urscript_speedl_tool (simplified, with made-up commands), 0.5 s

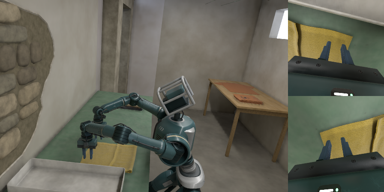R -255 802 1375, 5 100 -1, 100 -5 -6, 30. L -272 802 1131, 6 100 -1, -100 6 6, 30. Base. Camera 866, 3 31 95, 100 -10 0

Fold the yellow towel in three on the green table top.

right: speedl(in_tool([0.000, 0.000, 0.000, 0.00, 0.00, 0.00]), a=5)
right: rq_move(186)
left: speedl(in_tool([0.000, 0.000, 0.000, 0.00, 0.00, 0.00]), a=5)
left: rq_move(184)
set_base([0.010, 0.000, -0.002])
